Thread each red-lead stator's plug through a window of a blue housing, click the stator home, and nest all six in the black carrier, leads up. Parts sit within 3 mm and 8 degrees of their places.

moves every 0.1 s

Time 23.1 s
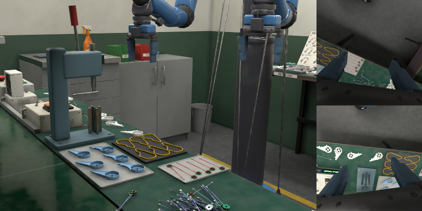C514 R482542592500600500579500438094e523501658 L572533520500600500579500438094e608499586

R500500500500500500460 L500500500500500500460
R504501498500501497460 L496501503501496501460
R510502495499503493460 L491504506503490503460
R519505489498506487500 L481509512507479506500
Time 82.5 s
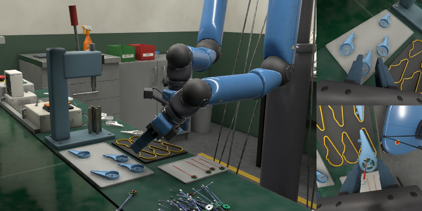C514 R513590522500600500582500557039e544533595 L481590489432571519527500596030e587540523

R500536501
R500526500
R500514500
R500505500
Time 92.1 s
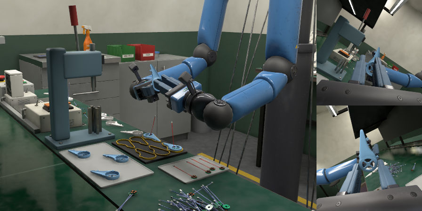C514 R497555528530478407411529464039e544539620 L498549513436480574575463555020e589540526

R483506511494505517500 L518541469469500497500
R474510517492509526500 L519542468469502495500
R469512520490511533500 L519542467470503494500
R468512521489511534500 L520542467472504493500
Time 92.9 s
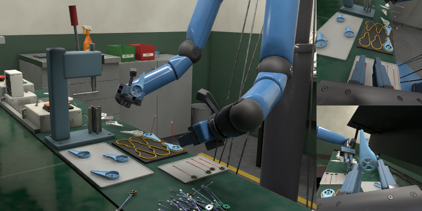C514 R478562542524476406411456489039e529535618 L516586483449554567579500561019e582539514

R500500500 L518530473484506490500
L512521481489504492500
L506512490494503495500
hold
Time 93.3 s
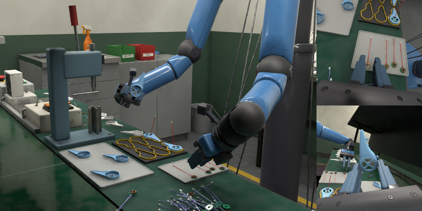C514 R478562541524477406411455488039e529535618 L522595475460570559583500556019e580539510

hold
L500500500
hold
hold
L499502501
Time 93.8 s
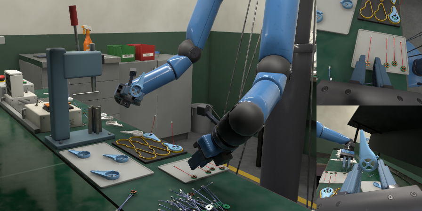C514 R478562541524477406411455488039e529535618 L522596474461571559583500555019e580539510

L498506503
L497509505
L497511505
L498511504
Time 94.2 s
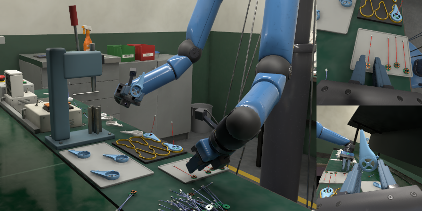C514 R478562541524477406411455488039e529535618 L521600476461570559583500555019e580539510

L498509503
L499506502
hold
L500501500
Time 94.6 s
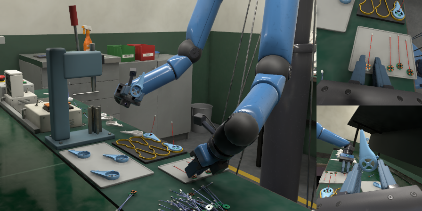C514 R478562541524477406411455488039e529535618 L520603477461570559583500555019e580539510

L500500500499500500497
L500500500499500500496
hold
L500500500501500500497
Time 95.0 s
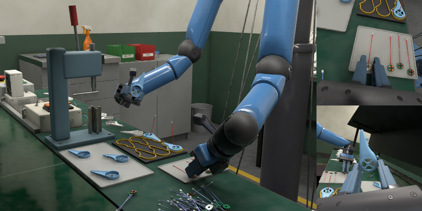C514 R478562542524477406411455488039e529535618 L520603477461571558583500555016e580539510

hold
hold
L500496501499500500492
L499491502499500500492
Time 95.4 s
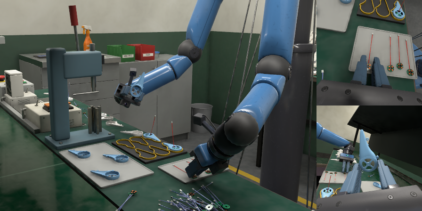C514 R478562541524477406411455488039e529535618 L520602477461571559583500555015e580539510

L494482507498502502492
L489474514496504504500
L483468521494506505500
L479464526492508507500
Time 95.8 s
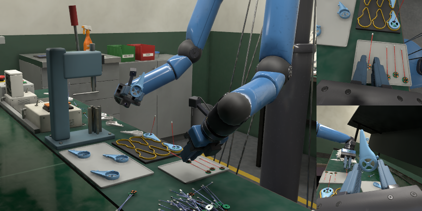C514 R478562541524477406411455488039e529535618 L515591483461573556586508550015e582539516

L477461529492508508500
L476461529492508508500
L475461529492509508500
L475461529492509508500
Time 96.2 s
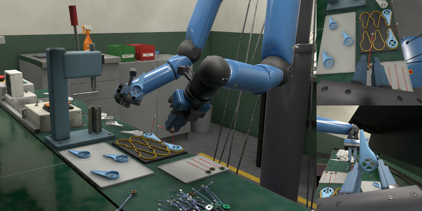C514 R478562542524477406411455488039e529535618 L505574496459576551590524536015e585540521

L476461528491508508500
L476461528491508508500
L476462529492509508500
L477465529493508507500
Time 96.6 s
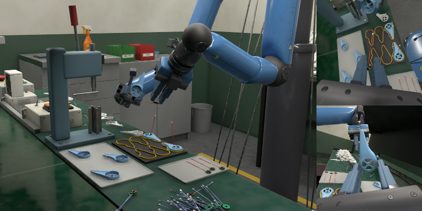C514 R478562541524477406411455488039e529535618 L494557508457578546590538520015e583540521

L481475527495506505500
L485485524496504504500
L491493518
L496499511
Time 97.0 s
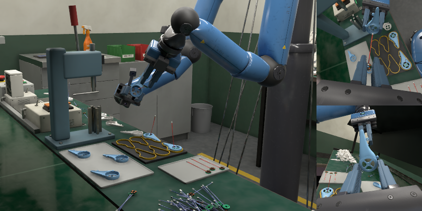C514 R478562542524477406411456488039e529535618 L487550519455578543589544512015e580540521

L499501505
hold
hold
L500501502
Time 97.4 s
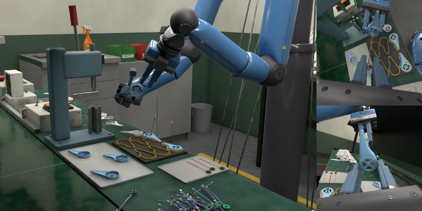C514 R478562541524477406411455488039e529535618 L487550520455578544589545512015e580540521

L499501505499500500500
L498502509
L497503512
L496504516
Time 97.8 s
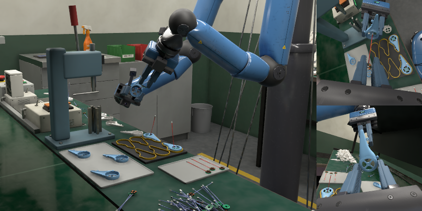C514 R478562542524477406411455488039e529535618 L486551524455578543589545512015e581540521

L495505520
R500499501499500499500 L494504524
R501497501498500498500 L495502526502500499500
R503491503495498495500 L497494524506502496500
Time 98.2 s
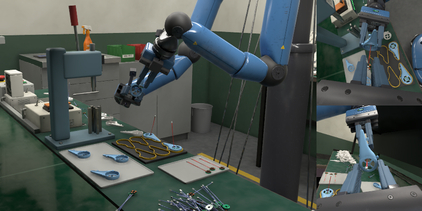C514 R478562542524475406411457489039e529535618 L484553534456578544589544512015e581540522

R505484505492495491500 L499485520511504494500
R507478506490493488500 L502478517515504491500
R508473508488492485500 L503473516517503490500
R509470509486491484500 L503470516519501490500
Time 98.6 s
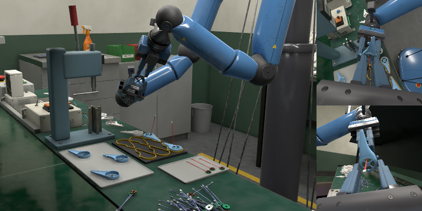C514 R481553544526457413405471485039e529535617 L484544543467572561594530515015e573539521

R510469510485489483500 L504469516521499490500
R511469510485488483500 L505470516521496492500
R511470510485488484500 L505473515520493493500
R509473509487489486500 L504478513518493495500
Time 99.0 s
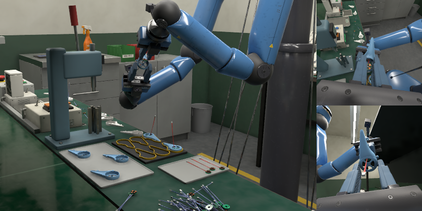C514 R485539549526433430404491473039e532536616 L486531550472554579596510527015e570538519

R507478507490490489500 L503483510515493497500
R504487505494494493500 L501490507509495499500
R502495502497498497500 L500497504504498500500
hold
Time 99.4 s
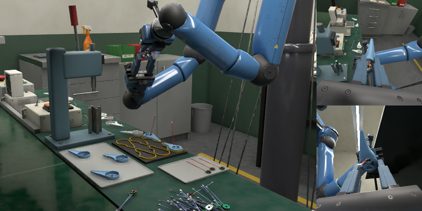C514 R487533551524423440407499464039e535536616 L487526553467542584594503535015e574539520

hold
hold
L500500500
hold
L500501501
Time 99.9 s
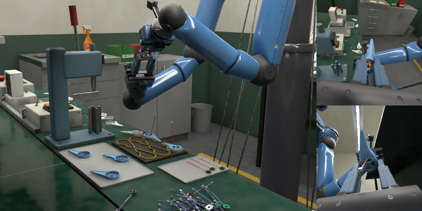C514 R487533551524423440407499464039e534536616 L487526553467542584594503535015e574539520

L499502501
L499502501501500500500
L500502501
hold
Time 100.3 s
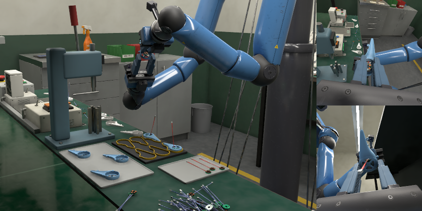C514 R487533551524423440407499464039e534536616 L486527553467541585594503535015e575539520

R500499500 L500501500
L500501499
L500502499
hold
hold
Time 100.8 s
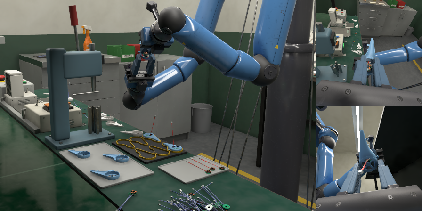C514 R487533551524424440407499464039e534536616 L486527553467541585594503535015e575539520

hold
L501500499
L501499499499500500510
L501499500499500500505
L500500500
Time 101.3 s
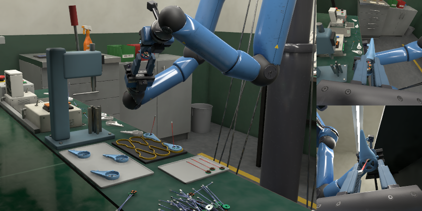C514 R487533551524423440407498464039e534536616 L486527553467541585594503535016e575539520

hold
hold
L501499499
L501498499
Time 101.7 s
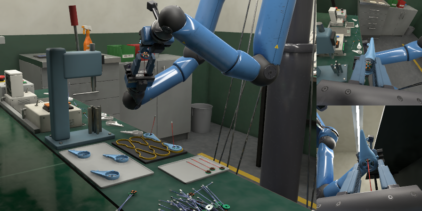C514 R487533551524423440407499464039e534536616 L486527553467542585594503535020e575539520

L501498499
L501498499
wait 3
L500500500500500500488
hold
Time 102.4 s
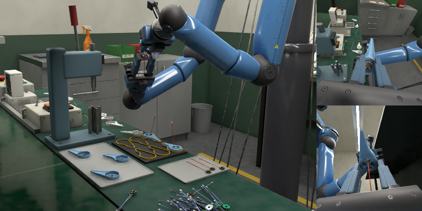C514 R487533551524423440407499464039e534536616 L487527552467542585594503535020e575539520

hold
hold
hold
hold
hold
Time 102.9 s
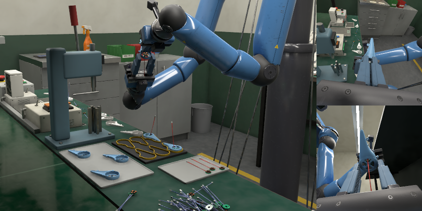C514 R487533551524423440407499464039e534536616 L487527552467542585594503535006e575539520

L499502502
L499504503
L499504503
L499503503
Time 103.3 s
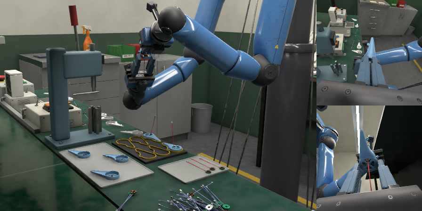C514 R487533551524423440407499464039e534536616 L486528553467542585594503535006e575539521

L499503503
L499504504
L498505504
L498506505
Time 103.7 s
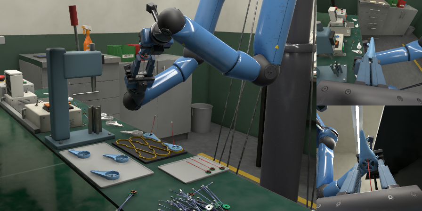C514 R487534552523423440406499465039e534536616 L486529554467542585594503535006e575539521

L498506505
L499506505
L499505504
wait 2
L500502502
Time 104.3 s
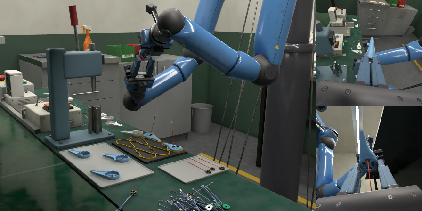C514 R487534552523423440406499465039e534536616 L486529554467541585594503535006e576539521

L501499499
L502495495
L502492489500500500523
R501502499504499502500 L499494481499499499500
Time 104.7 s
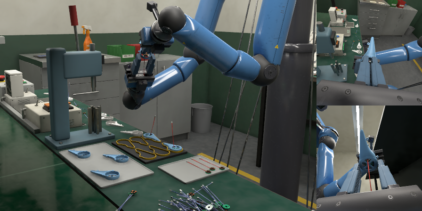C514 R487533551524423440407498464039e534536616 L486527552467541585594503535006e575539520

R500507498509499504500 L494502474498498498500
R499512496516500508500 L488512467497498498500
R499516495522500512500 L484521461496497498500
R499519495525499514500 L483526459495496497500
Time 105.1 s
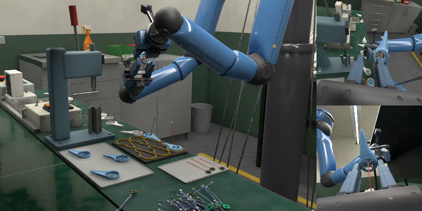C514 R487538549533442425407496463039e535537619 L482532537465546582592502538029e570538516

R499521495526499514500 L483528460495495496500
R498521495527499514500 L483530460494495495500
R498521496527499514500 L484532460492494494500
R497522498527499515500 L485533461491493493500
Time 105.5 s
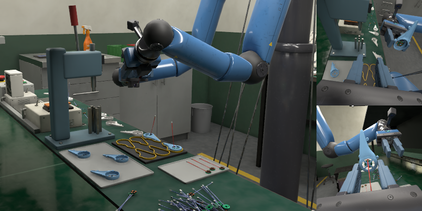C514 R486547547542485410409492459039e536537621 L474545519463556575589498545029e563536511

R497522499527499515500 L485534462490492493500
R496521499527499514500 L486535462490491493500
R496521499527499514500 L487536462489491493500
R496521500527499515500 L488537462488491492500
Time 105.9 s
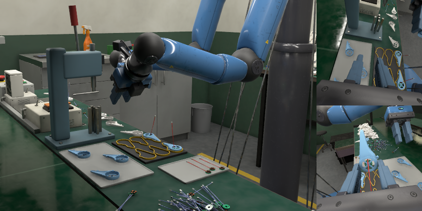C514 R484557547541532415412491454039e536537621 L468561503462570561583496556029e558533506

R496521501527499515500 L488538463488490491500
R495521502527499514500 L489540464488489491500
R494520503527499514500 L490540464487489491500
R494519504527499514500 L491538466486489490500
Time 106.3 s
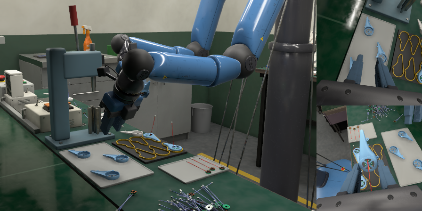C514 R482566547531571437415492449039e536537617 L463579486465584542573496569029e552530502

R494519504527499514500 L492535471487490491500
R493518504527499515500 L495526479490492493500
R493517505527499515500 L497516487493494496500
R494518505526499514500 L499508494496497498500
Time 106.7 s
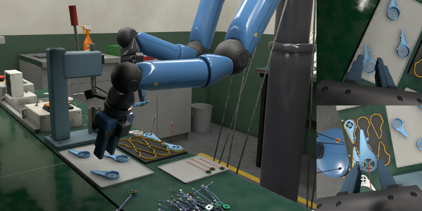C514 R479575549513595473417496444039e535536611 L461591476471592525564499577029e547527501

R494521504523499512500
R496530503516499508500
R498539502509500505500
R499541502504500503500
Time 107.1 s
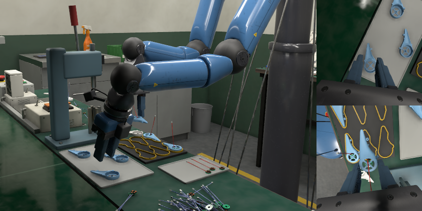C514 R477588550501600498418500443039e535535606 L461591476471593524563500578029e547527501

R500537501
R500525500
R500513500
R500505500
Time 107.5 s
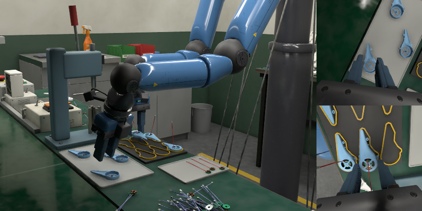C514 R477600551500600499418499443039e535535606 L461591476471593524563500578029e547527501

hold
hold
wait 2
R501500501
hold
